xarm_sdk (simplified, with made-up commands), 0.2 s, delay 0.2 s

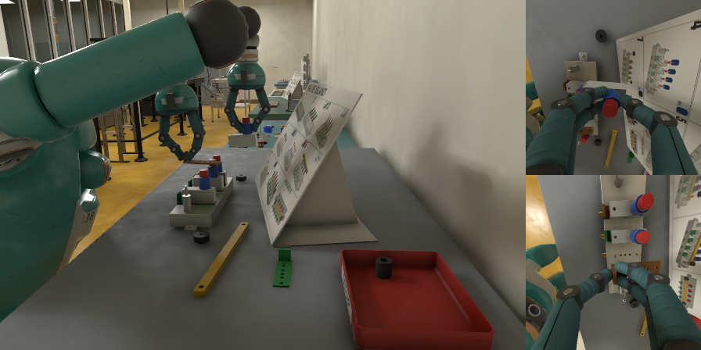R 341 36 128, 9 -2 -100, 95 -30 9, 2, tips 0 -9 146, 12 10 147, -12 10 147. L 498 113 169, 0 0 -100, 95 -31 0, 14, tips 0 15 145, 12 -15 146, -12 -16 146. Base. Camera 321 -855 317, 21 94 -27, 98 -22 -2
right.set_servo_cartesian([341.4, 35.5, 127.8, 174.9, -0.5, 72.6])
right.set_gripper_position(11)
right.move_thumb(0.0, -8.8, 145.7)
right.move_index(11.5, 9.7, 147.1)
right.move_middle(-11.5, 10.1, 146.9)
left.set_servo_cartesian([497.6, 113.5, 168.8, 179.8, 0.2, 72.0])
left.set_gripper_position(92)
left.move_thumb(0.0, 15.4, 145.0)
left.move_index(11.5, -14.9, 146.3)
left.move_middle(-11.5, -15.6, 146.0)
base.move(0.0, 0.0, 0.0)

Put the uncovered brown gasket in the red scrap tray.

right.set_servo_cartesian([344.0, 28.9, 137.8, 175.0, -0.5, 72.1])
right.set_gripper_position(4)
right.move_thumb(0.0, -9.8, 145.2)
right.move_index(11.5, 7.5, 146.0)
right.move_middle(-11.5, 6.6, 146.5)
left.set_servo_cartesian([497.4, 113.6, 169.2, 179.8, 0.2, 72.0])
left.set_gripper_position(0)
left.move_thumb(0.0, 3.6, 140.0)
left.move_index(11.5, -5.6, 142.9)
left.move_middle(-11.5, -6.7, 142.9)
